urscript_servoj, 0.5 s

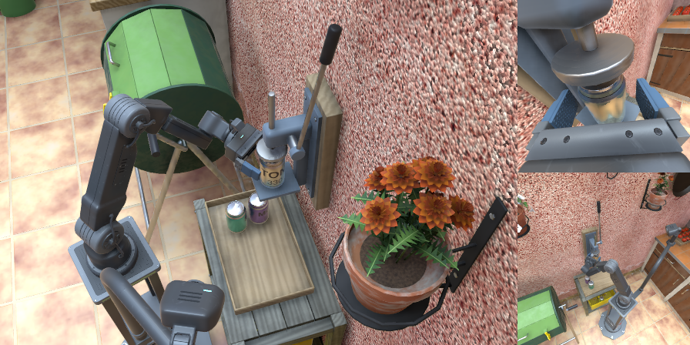R joints -16 26 122 -90 78 -33, 453 -56 440, 37 -91 -18, -93 -38 0, 94. Camera -13 -786 1593, 30 50 -81, 84 -54 -2
servoj([-0.2808, 0.4570, 2.1303, -1.5639, 1.3617, -0.5681])
rq_move(0)

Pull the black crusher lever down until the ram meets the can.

servoj([-0.4123, 0.2200, 2.1048, -1.3939, 1.3534, -0.8737])
